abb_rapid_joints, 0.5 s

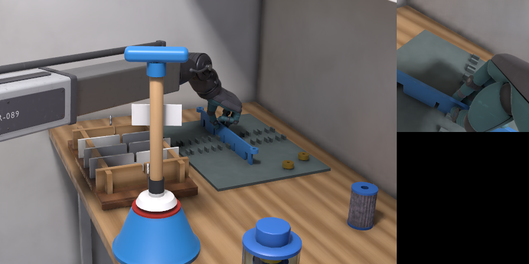R joints -34 86 303 -8 -47 37, 800 517 51, -3 26 -97, 100 10 0, 3, tips 15 38 122, 24 55 121, 6 56 123, -9 32 78, -18 32 70. Torso joints 622. Base. Camera 205 -1025 683, 30 88 -37, 95 -32 2
MoveAbsJ [-34.1,85.5,303.2,-8.1,-46.8,37.2], vmax, fine, tool0;
g_MoveTo 2.6;
Set_thumb [15.2,37.9,121.8];
Set_index [23.5,55.1,121.3];
Set_middle [6.3,55.8,122.6];
Set_ring [-8.5,31.6,78.0];
Set_little [-18.0,32.2,69.9];
Set_torso [622.3];
Set_base [0.0,0.0,0.0];

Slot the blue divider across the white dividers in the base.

MoveAbsJ [-34.1,87.7,301.0,-7.8,-49.0,36.8], vmax, fine, tool0;
g_MoveTo 0.0;
Set_thumb [17.1,54.8,114.9];
Set_index [21.6,45.9,118.2];
Set_middle [5.2,46.4,118.3];
Set_ring [-8.4,29.8,71.2];
Set_little [-15.7,31.4,62.9];
Set_base [-0.1,0.0,0.0];
